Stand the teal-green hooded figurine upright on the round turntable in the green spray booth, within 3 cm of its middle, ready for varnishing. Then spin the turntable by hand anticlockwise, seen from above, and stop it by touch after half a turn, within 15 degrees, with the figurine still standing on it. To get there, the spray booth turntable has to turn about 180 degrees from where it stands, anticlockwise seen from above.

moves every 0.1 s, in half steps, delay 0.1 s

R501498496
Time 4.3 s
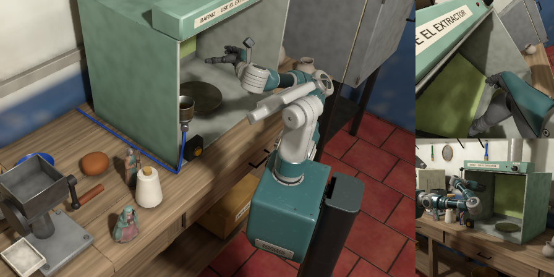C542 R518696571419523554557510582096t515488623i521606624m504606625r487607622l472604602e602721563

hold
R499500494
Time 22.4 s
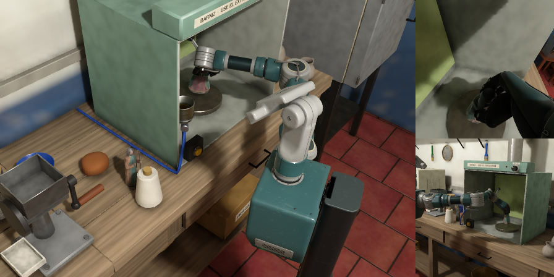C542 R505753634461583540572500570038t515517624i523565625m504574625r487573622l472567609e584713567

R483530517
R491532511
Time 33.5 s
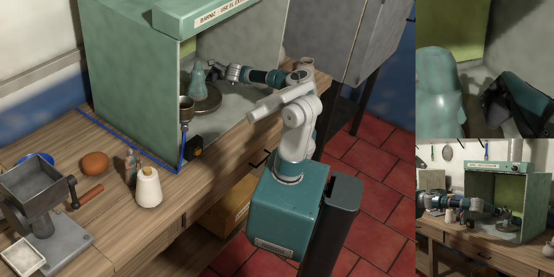C542 R514780658449583522508479598000t521544580i517551625m506544574r490540566l478539559e593722566

R556434430
R559438426i500501500
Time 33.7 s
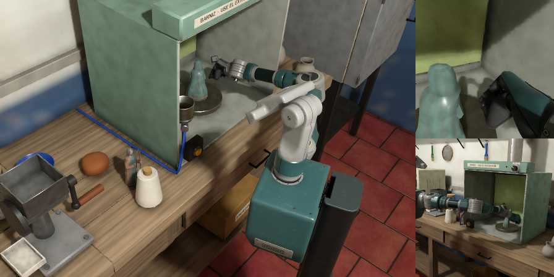C542 R518773653449583522508479597000t521544580i517547624m506544574r490540566l478539559e602723563

R558440424e582530454
R557442422
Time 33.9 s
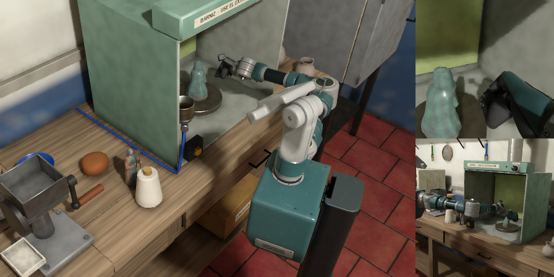C542 R524767646449583522508479597000t521544580i517547624m506544574r490540566l478539559e612725558

R555446428
R548454436i500502501
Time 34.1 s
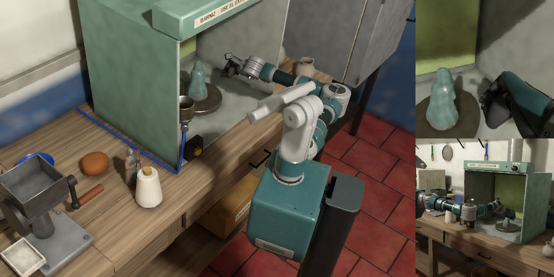C542 R530761639449583522508479597000t521544580i518546624m506544574r490540566l478539559e620729553

R534466453
R521480468
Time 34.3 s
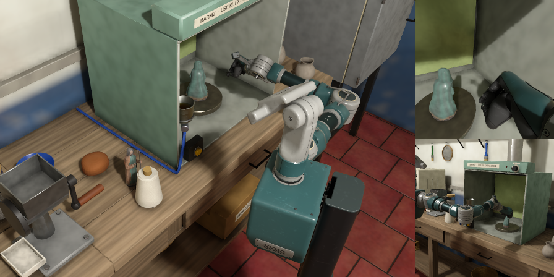C542 R535756632449583523508479597000t521544580i518546624m506544574r490540566l478539559e626730549

R510492485
hold
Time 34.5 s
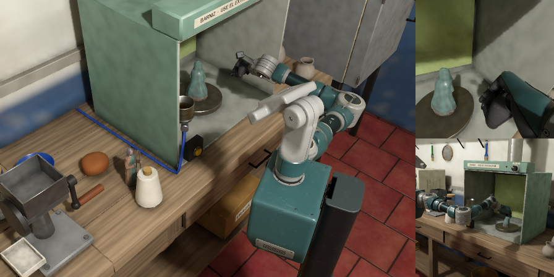C542 R538753629449583522508479597000t521544580i518547624m506544574r490540566l478539559e628731546

hold
hold
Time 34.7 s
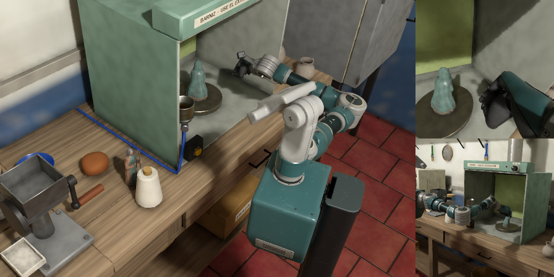C542 R539753628449583522508479597000t521544580i518548625m506544574r490540566l478539559e629731546

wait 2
R497498497
hold
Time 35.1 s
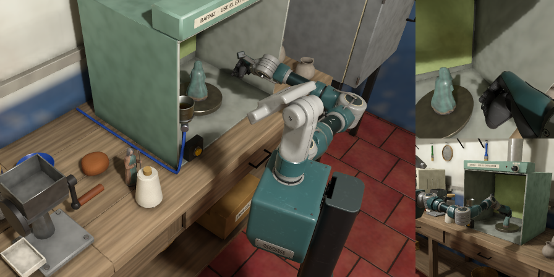C542 R538753628449583522508479597000t521544580i518548625m506544574r490540566l478539559e629731546

R497500497
hold
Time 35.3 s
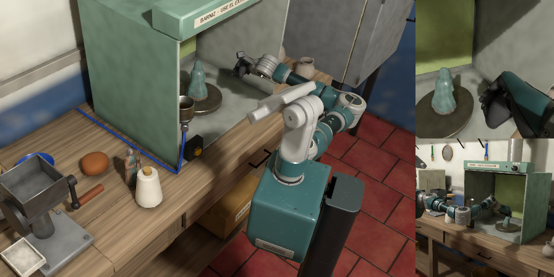C542 R538753628449583522508479597000t521544580i518548625m506544574r490540566l478539559e629731546

hold
Ri499501500
Rt500500508i499509502m500500504r500500501
Rt498492529i498526504m499501520r500498513l500498506
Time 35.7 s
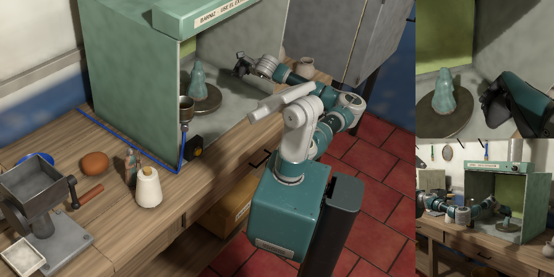C542 R538753628449583522508479597000t521544580i517547624m506544574r490540566l478539559e629731546

Rt496467542i499545502m498522541r499511539l500501527
Rt495449532i502546499m498555543r498547553l497525546
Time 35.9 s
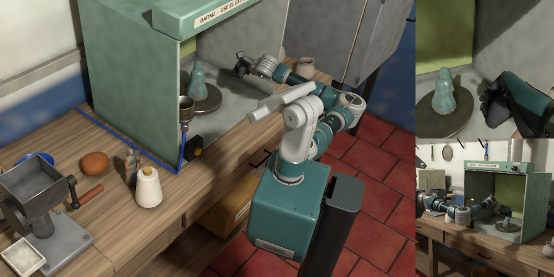C542 R538753628449583522508479597000t520544592i517555627m505543582r490539570l478538561e629731546

Rt497456513i503531497m499552527r498564538l493559536
Rt498474499i502519495m500534507r499546514l494559514
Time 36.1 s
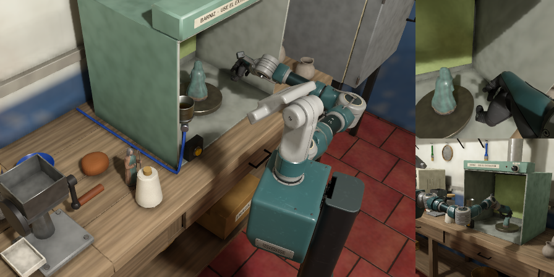C542 R538753628449583522508479597048t517514624i517587628m504567618r489553609l477541591e629731546

Ri503509498m500516500r500524499l499534497
Rr500510498l501512495
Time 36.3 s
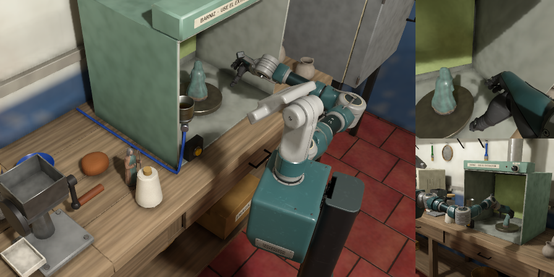C542 R538753628449583522508479597092t515492624i519600626m504598626r488597624l472590608e629731546

Rl500507496
Rl500505498
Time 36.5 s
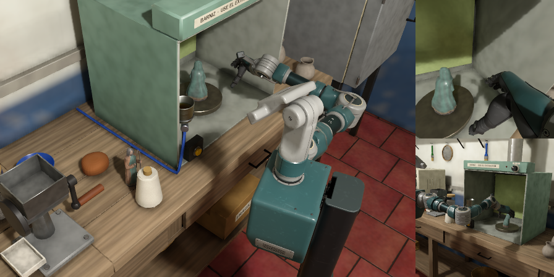C542 R538753628449583522508479597096t515488623i521605624m504605625r488604622l472599605e629731546

R500498497l500501500
Rl500501500
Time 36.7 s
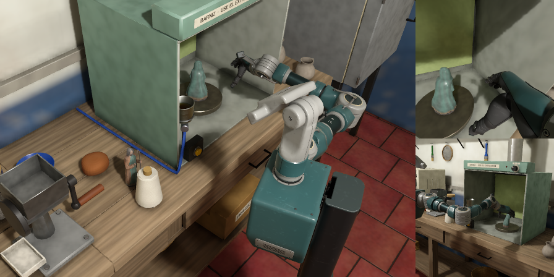C542 R538753628449583522508479597096t515488623i521606624m504606625r488606622l472604602e629731546

hold
hold
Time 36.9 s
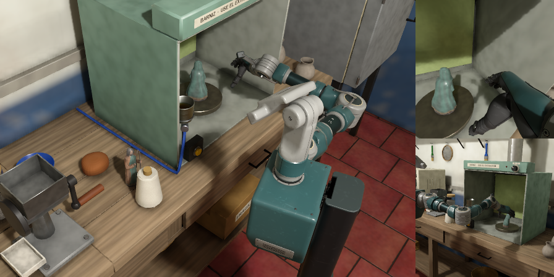C542 R538753628449583522508479597096t515488623i521606624m504606625r488606622l472603603e629731546

hold
hold
